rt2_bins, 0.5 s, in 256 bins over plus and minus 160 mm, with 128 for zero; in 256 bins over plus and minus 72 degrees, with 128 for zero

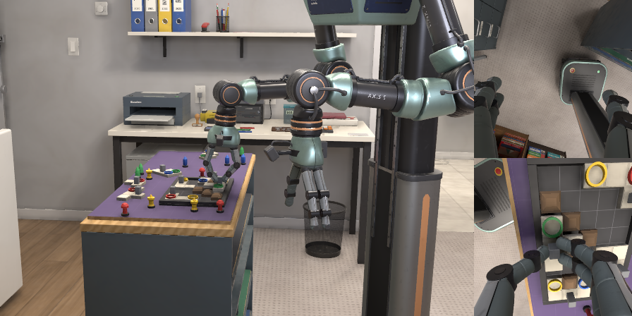R 317 -242 64, 8 -2 -100, 92 -37 8, 8, tips 0 -12 145, 12 12 147, -12 14 146. L 302 301 128, 0 0 -100, 0 -100 0, 126, tips 0 75 145, 12 -74 147, -12 -74 147. Base. Camera 748 1300 464, -29 -93 -21, -96 30 1

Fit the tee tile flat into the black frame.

0 129 128 120 128 128 128 255 128 128 128 128 128 128 128 128 128 128 128 128 128 128 128 0 128 128 128 128 128 128 128 128 128 128 128 128
